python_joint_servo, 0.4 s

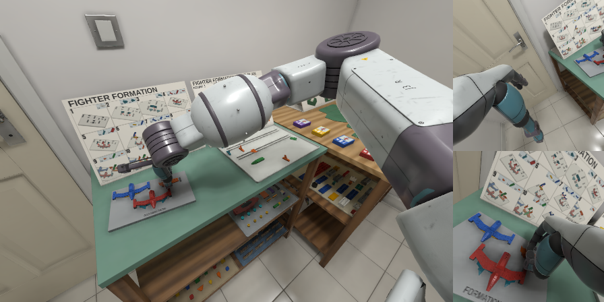R joints 142 43 -116 122 52 -72 98, 714 -109 15, 1 0 -100, 99 -14 1, 0, tips 24 49 132, 28 64 134, 9 54 84. L joints 117 86 -52 137 82 -87 51, 540 345 244, 0 0 -100, -100 0 0, 119, tips 22 14 152, 30 -130 154, 6 -130 154. Torso joints 284. Base. Head -34 36. Camera 249 -49 449, 68 -45 -58, -55 -83 0
right.servo_j([2.477, 0.742, -2.028, 2.130, 0.916, -1.253, 1.710])
right.gripper.move(0.000)
right.move_thumb(0.024, 0.049, 0.132)
right.move_index(0.028, 0.064, 0.134)
right.move_middle(0.009, 0.054, 0.084)
left.servo_j([2.048, 1.495, -0.909, 2.400, 1.437, -1.521, 0.889])
left.gripper.move(0.119)
left.move_thumb(0.022, 0.014, 0.152)
left.move_index(0.030, -0.130, 0.154)
left.move_middle(0.006, -0.130, 0.154)
torso.move(0.284)
base.move(0.000, 0.000, 0.000)
head.move(-0.587, 0.623)

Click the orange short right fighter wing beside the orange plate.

right.servo_j([2.475, 0.741, -2.030, 2.131, 0.918, -1.255, 1.709])
right.move_thumb(0.025, 0.055, 0.131)
right.move_index(0.029, 0.059, 0.132)
right.move_middle(0.009, 0.056, 0.079)
left.servo_j([2.048, 1.494, -0.909, 2.398, 1.437, -1.522, 0.889])
head.move(-0.585, 0.624)
